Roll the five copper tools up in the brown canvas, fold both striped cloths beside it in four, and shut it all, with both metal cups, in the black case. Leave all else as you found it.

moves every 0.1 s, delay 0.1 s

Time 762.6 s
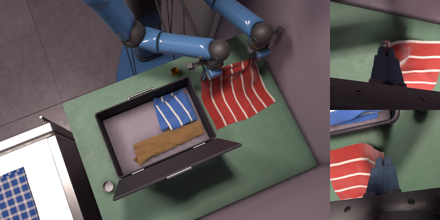C578 R543802352491599493462503592003e472756377 L599802375520598504538496408002e537759433

R502483493 L503482494501500500500
R501490495 L503489496
hold
L501499500
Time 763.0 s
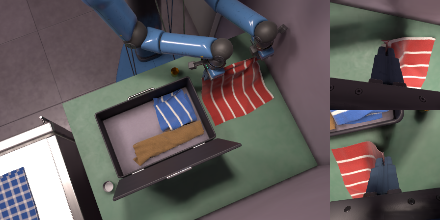C578 R544797350491599493462503592003e474755376 L600798373520598505538497408002e539760431

hold
hold
hold
hold
hold
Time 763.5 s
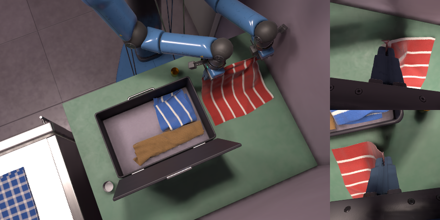C578 R543797350491599493462503592003e474755376 L599797373520598505538497408002e539760431

hold
R500500499 L502501499
R502503494 L504504496500500498500
R504507488 L507507493501500497500
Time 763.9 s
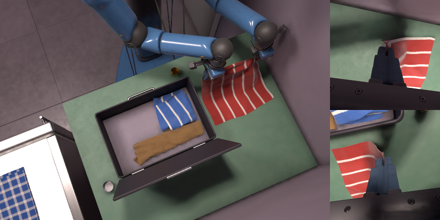C578 R544798349491599493462503592003e474755376 L600798373521598505538496408002e540760431

R505509486 L508508491501500497500
R504509486 L508508491501500497500
R504509485 L509508492501500497500
R504509486 L509509491501500497500
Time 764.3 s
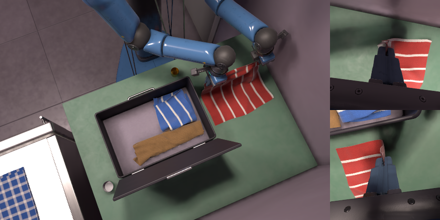C578 R547801343491599493462503592003e477753373 L603802369524597506538497408002e542760428

R503511486 L508511490
R503513486 L508512489
R503514486 L508513488
R503515486 L508514488
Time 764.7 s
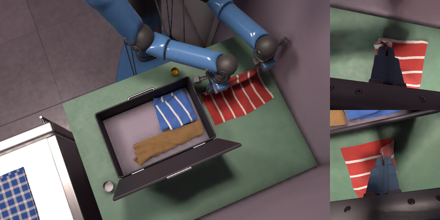C578 R549807338491599493462503592003e480752371 L605807364525597507538497407002e545760424

R503513485 L508512487
R503510485500500501500 L508509487501499499500
R502509485 L508508487
R502509486501500502500 L507508488502500499500
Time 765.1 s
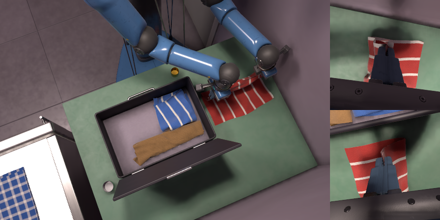C578 R552811332491599493462502592003e484749368 L608811358524597508539498408002e548760419

R500507491 L505505493
L504502498
hold
R497500499
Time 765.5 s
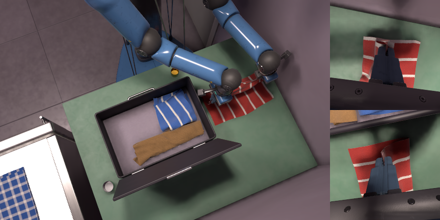C578 R553813330490599495461501592003e486748366 L609813356524597509538499408002e550760417

hold
hold
hold
hold
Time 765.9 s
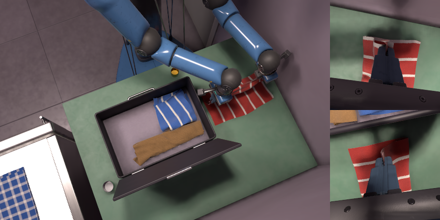C578 R553813330490599494461501592003e486748366 L609813356524597508538499408002e550760417

hold
R500506493 L505505495
R503511487499501501500 L507511488
R504513484 L508513485
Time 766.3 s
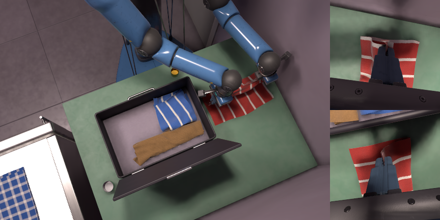C578 R554815328490599494462501592003e488746364 L609815353524597509538499408002e551759415

R504514484 L509513485
R503515486500500501500 L507514488
R502515488 L506514490
R502515489500500501500 L506514491501500499500
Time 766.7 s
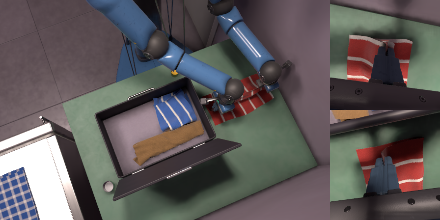C578 R556821322489599495462501593003e494742360 L612821347524597509538499408002e554758409

R502515489 L506514491
R501514490500500501500 L505513492
R501512491 L505512493
R501512491500500501500 L505511493
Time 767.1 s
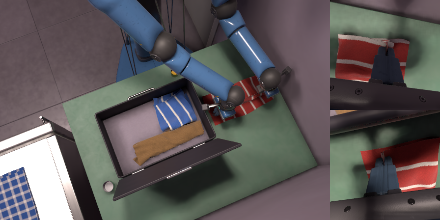C578 R558827318489599495462500592003e501734355 L614827344524597510538500408002e557757405

R500510493e527464482 L504509494
R498504496e517476489 L503505497
Re505492496
hold
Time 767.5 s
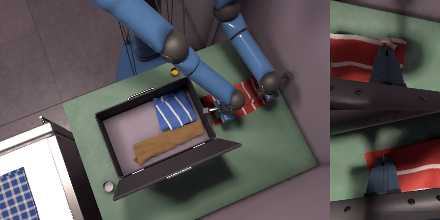C578 R559829316488599495462500592003e508724350 L614830342524597510538500408002e558756403

hold
hold
L502500501501500500500
hold
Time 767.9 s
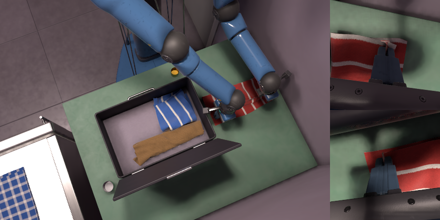C578 R558829316489599495462500593003e508724350 L614829342524597510538500408002e558756403

hold
R497501499e494511503
Re490518505
Re490518505
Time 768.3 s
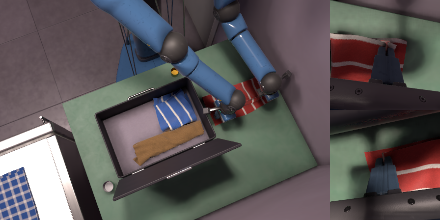C578 R559829316488599495462500592003e506728351 L614830342524597510538500408002e558757403

Re491516504
Re492515504
Re493514503
Re494513503
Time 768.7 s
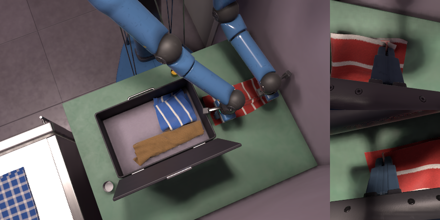C578 R558829316489599495462500592003e503735353 L614830342524597510538500408002e558760403

Re495513502 Le500507501
Re495512502
Re496511502
Re496510502
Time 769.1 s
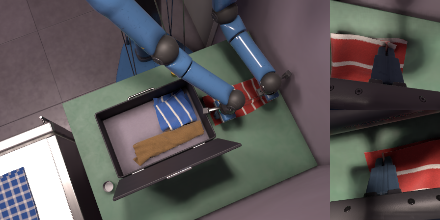C578 R558829316489599495462500592003e500740354 L614829342524597510538500407002e558763403

Re497509501
hold
Re498507501 Le500505500
hold
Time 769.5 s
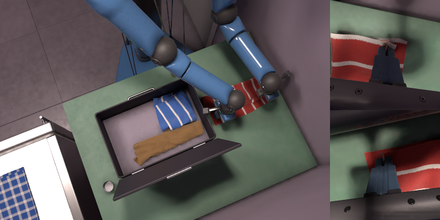C578 R558829316489599495462500592003e499743355 L614829342524597510538500408002e558765403

hold
Re499503500 Le500502500
R498501499
hold
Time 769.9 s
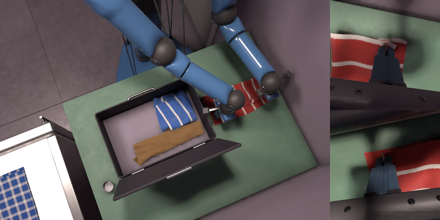C578 R558829316489599495462500592003e499745355 L614829342524597510538500408002e558766404

hold
R497501499500500501510 L502501500500500499511
R498502495499500501500 L505503497500499498500
R499504490498499501519 L507504494501499498520
R501504489498499500500 L506504491
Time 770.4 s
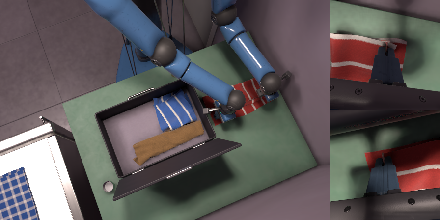C578 R558830315488599494462501592015e500743354 L615830341525596510539500408006e559765402

R503502491 L504503491500500500510
R503501493 L503501493
R502500494 L502500494
R502499494499500499500 L502500494
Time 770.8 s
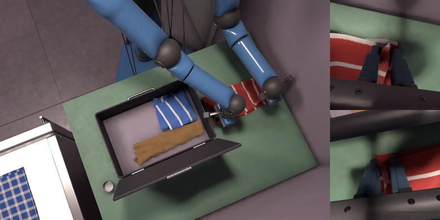C578 R559831311488599493461502592022e504738351 L617831337525596510539500408023e561764398

R504499493497500499503 L503499493
R504500492497500499500 L503499492
R504500492497500499500 L503500492
R503500491497500498500 L503500492
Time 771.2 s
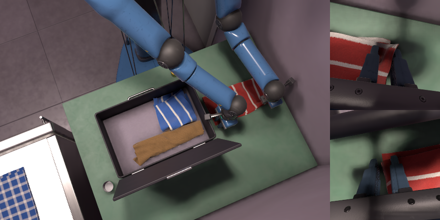C578 R561831307489599489461506592025e506735349 L619831334525596510539500408023e563762395

R503499492497500498500 L503500492
R503499492497500499500 L503500493
R503498492497500499500 L503498493
R503491495498500499500 L502491495
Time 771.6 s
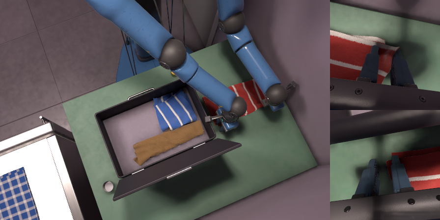C578 R562831304491598485461511592025e508732347 L620831331525596510539500408023e565761392

R501484498 L501483498
R500480499 L500479499
R500480499 L499480499
R500488500 L500488499
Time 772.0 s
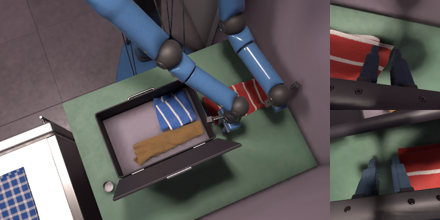C578 R563824302492598484461512591025e502740351 L621824330525596510539500408023e564761392

hold
hold
L500500500
R499497501 L499499500500500500504
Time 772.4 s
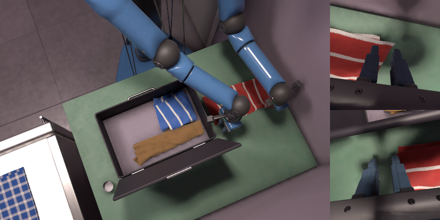C578 R563822302492598484461512591025e502740351 L621822329525596510539500408023e565761392

R496488504 L495495502499497500500
R492479507499500499503 L491490504498494501508
R490475509 L490488504497493502500
R490474509499500500505 L490488504497493502503
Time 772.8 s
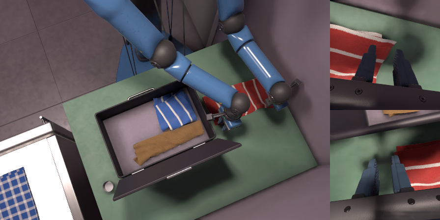C578 R561816304493598483462513591025e495748355 L618820330523597510544498410031e563762394

R491474509 L490489504498492502500
R491476508500500500500 L490490504498492502506
R490482505500500499500 L489493503497489502500
R490488503500500499504 L488496502497485502505
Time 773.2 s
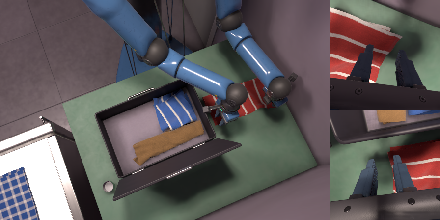C578 R557805308494598482462514591030e490752358 L614815332520598508555496417040e561763396

R490490503501500499500 L487496502497483502500
R490490502501500498500 L487496502496483502505
R490490502500500498500 L487497502496483502500
R490490503500500499504 L487497502497483502505
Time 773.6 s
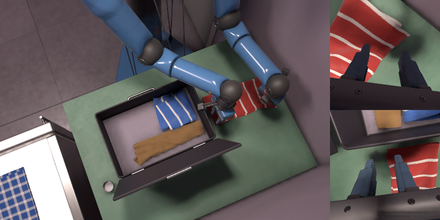C578 R552800309497598483462515591034e486755360 L608813333515599507575493434050e560764398

R491489502500500499500 L487497502497484502500
R491490502501500498500 L487497502496484502505
R491490502501499498500 L487497502496483502500
R491490502500499498500 L487496501497483502504
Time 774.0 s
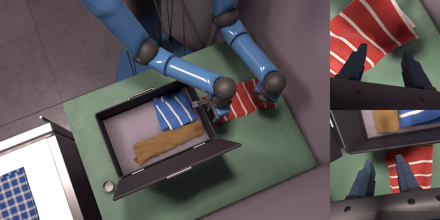C578 R548796310500599483462515591038e482758361 L602812334511599505589493456060e558765401

R491494501500500498500 L488500502498483501500
R491497500501500499503 L489504502498483501504
R492498500501500499500 L489506502498484502500
R492498500501500498500 L489506501498484502505
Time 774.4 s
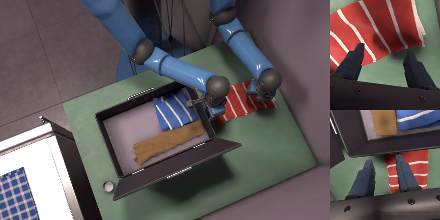C578 R544793310502599484462516591038e479759362 L597813334508600503598493481068e556766403

R492498500501500498500 L489505501498483501500
R492498500501499498500 L489505502499483501504
R492498500501499498500 L489505502499484502500
R492498500501500498500 L488505501498484502504
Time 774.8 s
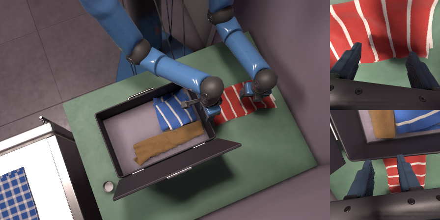C578 R541792310506599486461515591041e475761363 L592815335505600503600495507077e554767405

R492498499501500498500 L489505501498483501500
R492498500501500498500 L489506502499483501505
R492498500501500498500 L489506502499483502500
R493498500500499498500 L490505501498485502500
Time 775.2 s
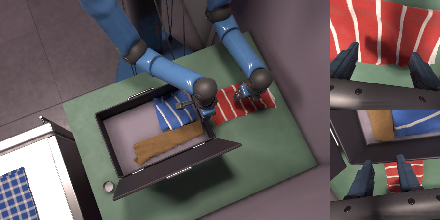C578 R537791310509599487462515591041e472762363 L587818336502600502594497533086e552767407

R495498500 L494503501499491501500
R498500500500500500500 L498501501500497500500
hold
hold
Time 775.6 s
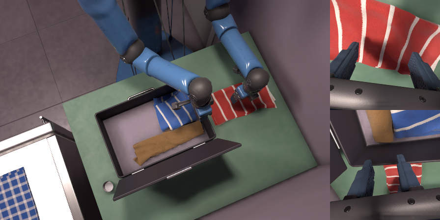C578 R535791310510599487462516591041e471763364 L585819336501600500590499544086e552767408

L500509500
L500519500
L500522500
L500520500
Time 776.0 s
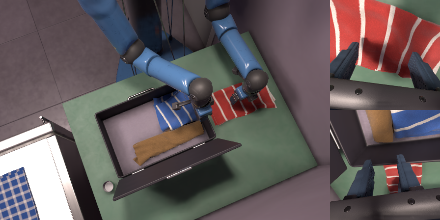C578 R535791310510599487462516591041e471763364 L585824336501600501590499543086e552767408

L500516500
L500512500
L500510500
L500509500
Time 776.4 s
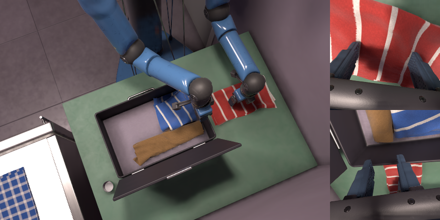C578 R535791310510599487462516591041e471763364 L585831336501600501590499543086e552767408

L499506503500504500500
L498502505500509500500
L498502506500510500500
L498502506500510500500
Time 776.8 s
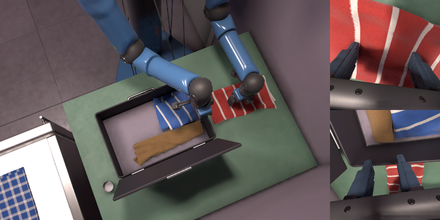C578 R535791310510599487462516591041e471763364 L584833337500600500593500536086e551768410

L497502507501511499500
L497502507501511499500
L497502507501510500500
L498503507501510500500
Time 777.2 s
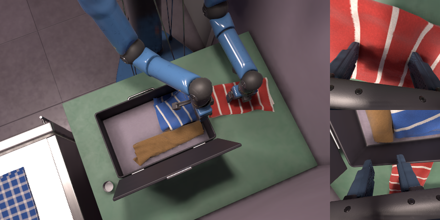C578 R535791310510599487462516591041e471763364 L583833339501600500598499521086e550768412

L498502507500511500500
L497502508500512499500
L497502508501512499500
L497503508501512500500
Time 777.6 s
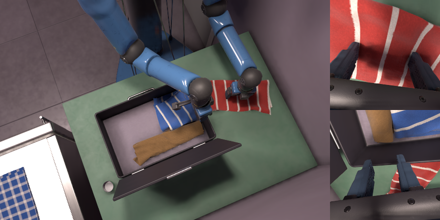C578 R535791310510599487462516591041e471763364 L582833341501600500600499504086e549768415

L497503508500512500500
L497502508501511499500
L497502508501511499500
L497503508500512500500
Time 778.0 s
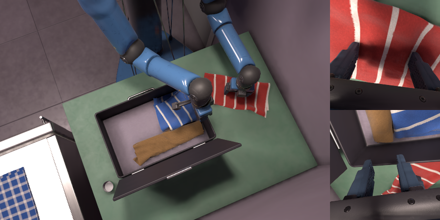C578 R535791310510599487462516591041e471763364 L581833344501600500599499487086e548769417

L497503508500512500500
L497502508501512499500
L497502508501512499500
L497503508500512499500
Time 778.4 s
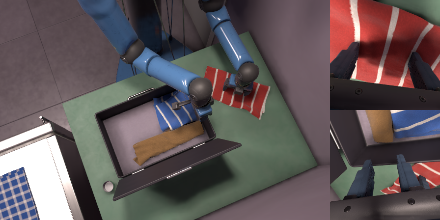C578 R535791310510599487462516591041e471763364 L580833347501600500595499470086e547769420

L497503508500511500500
L497503509501511500500
L498502508501512499500
L497502508500512499500
